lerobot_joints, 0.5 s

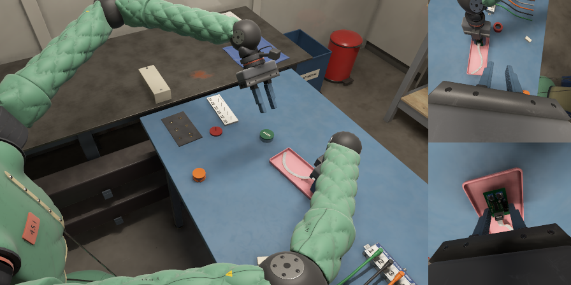R joints 101 20 -115 70 -66 70 117, 953 -54 26, -4 12 -99, -96 -28 0, 39. L joints 107 47 -96 100 122 -57 148, 815 104 273, 12 -65 -75, -98 -18 0, 27. Torso joints 535. Camera 427 -523 894, 23 64 -73, 94 -34 0
{"right_j1.pos": 101.1, "right_j2.pos": 20.0, "right_j3.pos": -115.2, "right_j4.pos": 69.9, "right_j5.pos": -66.1, "right_j6.pos": 70.5, "right_j7.pos": 116.8, "right_grip.pos": 35, "left_j1.pos": 106.9, "left_j2.pos": 47.1, "left_j3.pos": -96.3, "left_j4.pos": 100.4, "left_j5.pos": 122.4, "left_j6.pos": -57.2, "left_j7.pos": 147.8, "left_grip.pos": 25, "t1.pos": 535.4}

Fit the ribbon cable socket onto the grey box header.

{"right_j1.pos": 100.6, "right_j2.pos": 19.9, "right_j3.pos": -115.4, "right_j4.pos": 69.8, "right_j5.pos": -66.3, "right_j6.pos": 70.1, "right_j7.pos": 117.0, "right_grip.pos": 0, "left_j1.pos": 107.0, "left_j2.pos": 47.1, "left_j3.pos": -96.3, "left_j4.pos": 100.5, "left_j5.pos": 122.4, "left_j6.pos": -57.2, "left_j7.pos": 147.8, "left_grip.pos": 25, "t1.pos": 535.4}
